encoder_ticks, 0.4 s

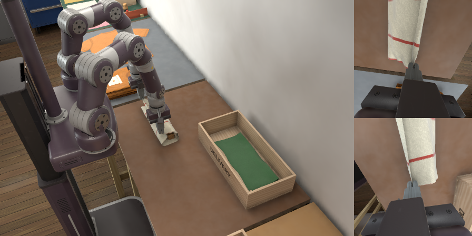R joints -34 24 54 87 -1 15 -56, 338 -4 889, 0 0 -100, 100 0 0, 2. L joints 18 16 63 92 1 9 -109, 333 279 886, 0 0 -100, -100 0 0, 3. Torso joints 799. Base. Camera 67 -1070 1923, 24 71 -66, 93 -37 -6
1665,2326,2658,3036,2037,2218,1416,2,2256,2232,2761,3090,2060,2156,804,3,799,0,0,2048

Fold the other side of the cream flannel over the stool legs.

1658,2349,2649,3049,2040,2191,1420,0,2261,2305,2805,3025,2064,2104,794,5,794,0,0,2048
